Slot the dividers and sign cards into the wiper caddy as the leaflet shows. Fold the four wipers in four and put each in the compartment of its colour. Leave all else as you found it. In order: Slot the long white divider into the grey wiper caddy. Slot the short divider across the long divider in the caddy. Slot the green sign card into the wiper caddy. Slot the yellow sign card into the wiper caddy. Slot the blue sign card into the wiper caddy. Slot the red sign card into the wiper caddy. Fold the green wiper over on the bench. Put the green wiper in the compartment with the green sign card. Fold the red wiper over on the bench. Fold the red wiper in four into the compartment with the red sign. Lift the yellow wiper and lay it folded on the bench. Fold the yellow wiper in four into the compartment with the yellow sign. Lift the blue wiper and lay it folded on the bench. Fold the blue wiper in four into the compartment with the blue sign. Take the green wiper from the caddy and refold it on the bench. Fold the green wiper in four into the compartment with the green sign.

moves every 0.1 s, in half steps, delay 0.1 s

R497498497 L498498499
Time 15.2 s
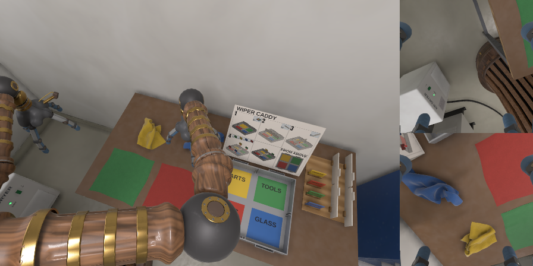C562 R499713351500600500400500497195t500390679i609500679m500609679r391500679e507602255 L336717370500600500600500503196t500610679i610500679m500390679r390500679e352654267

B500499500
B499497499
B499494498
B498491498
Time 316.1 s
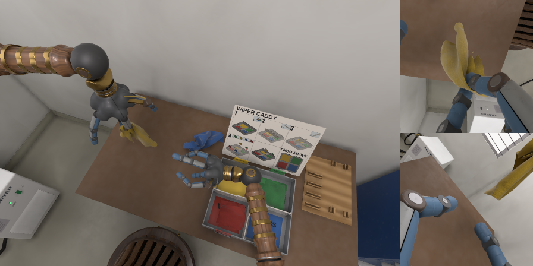C562 R487718323404515523522492597045t500468679i646500657m500532679r354500658e551689203 L441663343500600500557499418000t500509679i615500678m491496681r384500677e338606352

R490498494496510519500e466522485 L500458473500506502500e512428506
R491496496498508517500e471512490 L501462477500506502500e511442504
R493498496497506513500 L501474485
R495500497497504507500 L500486490498504500500
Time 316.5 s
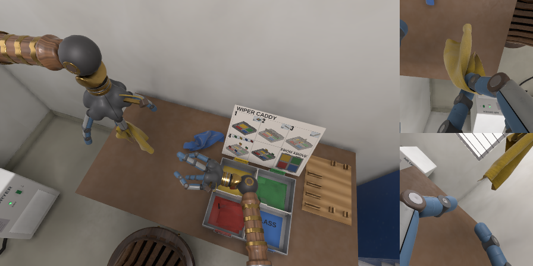C562 R485717322405501530530499595045t500468679i646500657m500532679r354500658e545694199 L442654337500600500553500415000t500509679i615500678m490497680r384500677e340594352

hold
L500496498500500500500
hold
hold
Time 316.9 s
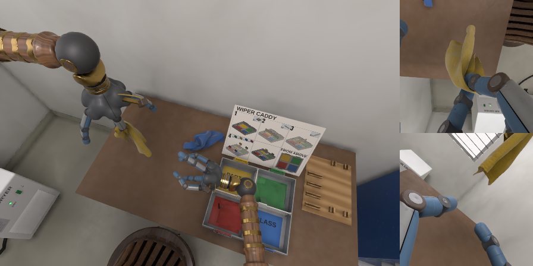C562 R485717323405500532532500595045t500468679i646500657m500532679r354500658e544694198 L442652337500600500552500415000t500509679i615500678m490497680r384500677e340594353

hold
L497500497
hold
L497502497
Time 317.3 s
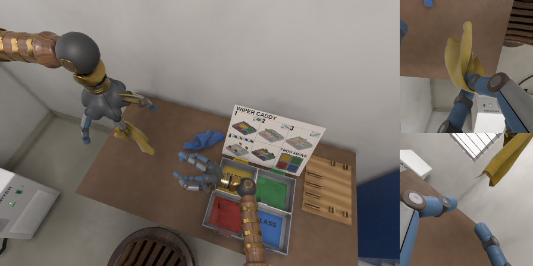C562 R485717322405500532532500595045t500468679i646500657m500532679r354500658e544694198 L442652337500600500552500415000t500509679i615500678m490497680r384500677e340594353

R497498497
hold
R498500499
hold
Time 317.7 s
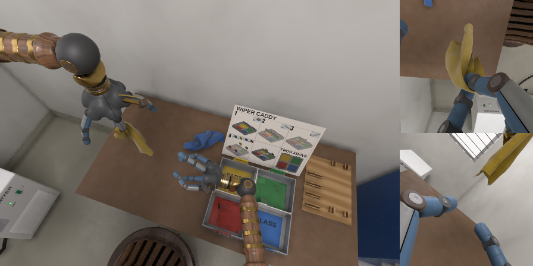C562 R485717322405500532532500595045t500468679i646500657m500532679r354500658e544694198 L442653337500600500552500415000t500509679i615500678m490497680r384500677e340594353

hold
hold
hold
hold
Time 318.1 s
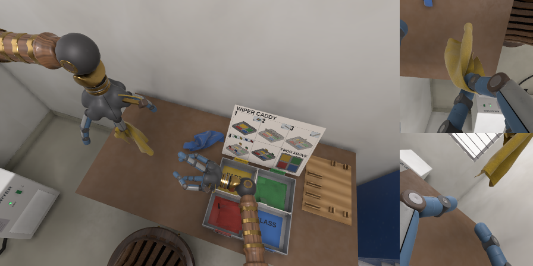C562 R485717322405500532532500595045t500468679i646500657m500532679r354500658e544694198 L442653337500600500552500415000t500509679i615500678m490497680r384500677e340594353

hold
hold
hold
hold
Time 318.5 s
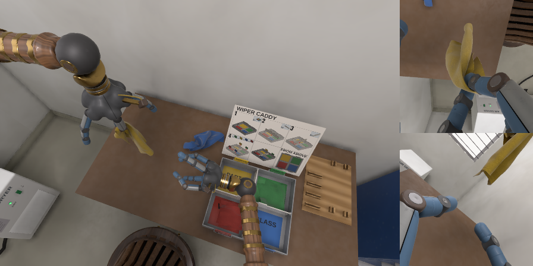C562 R485717322405500532532500595045t500468679i646500657m500532679r354500658e544694198 L442653337500600500552500415000t500509679i615500678m490497680r384500677e340594353

hold
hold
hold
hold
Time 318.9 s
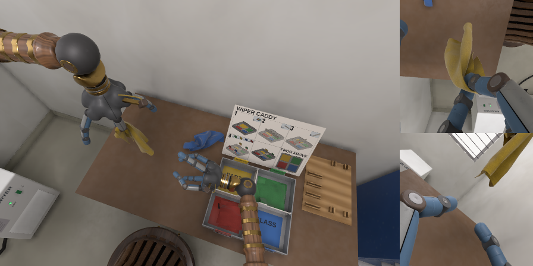C562 R485717322405500532532500595045t500468679i646500657m500532679r354500658e544694198 L442653337500600500552500415000t500509679i615500678m490497680r384500677e340594353

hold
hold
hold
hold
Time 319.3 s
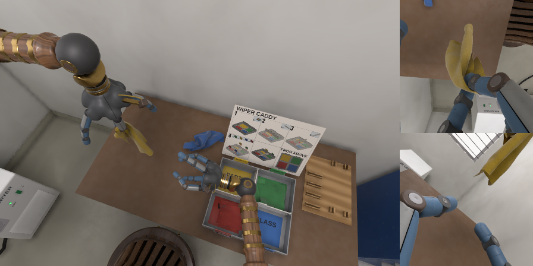C562 R485717322405500532532500595045t500468679i646500657m500532679r354500658e544694198 L442653337500600500552500415000t500509679i615500678m490497680r384500677e340594353

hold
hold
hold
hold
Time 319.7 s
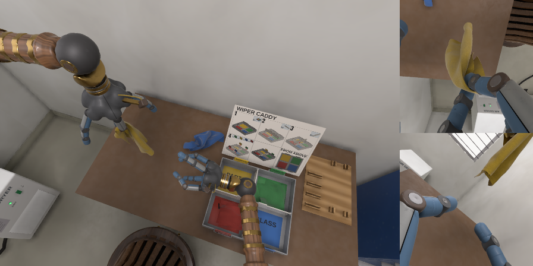C562 R485717322405500532532500595045t500468679i646500657m500532679r354500658e544694198 L442653337500600500552500415000t500509679i615500678m490497680r384500677e340594353

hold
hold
R494498499500500502500m500499500
R488498501501500506500t500506497i498500502m500491496r502500502
R481498505504500509500t500502500i499500500m500498500r500500499
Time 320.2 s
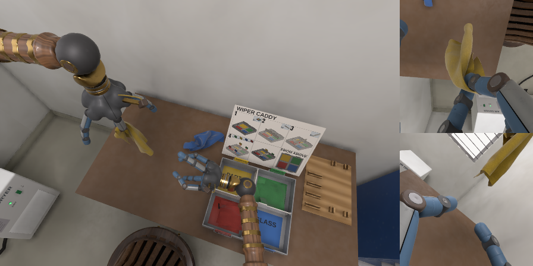C562 R484717323405498532532501595041t500469678i646500658m500530678r354500658e543695199 L442653337500600500552500415000t500509679i615500678m490497680r384500677e340594353

R473496508505500513500t500506498i499500501m500492497r501500501
R465496510506500517500t500512494i497500503m500482491r504500503
R460498512507500519500t500501500i503500497m500499500r498500498
R460498512507500519500t500494503m500508504r497500497
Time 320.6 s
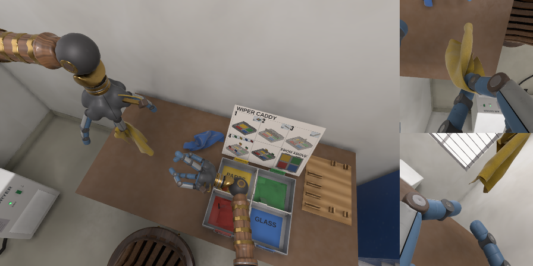C562 R477716325406485531531500595019t500479674i643500661m500517672r358500661e534699203 L442653337500600500552500415000t500509679i615500678m490497680r384500677e340594353

R460498512507500519500
R460498512507500519500t500496502
R460498512507500519500
R462496511508500519500e456514531
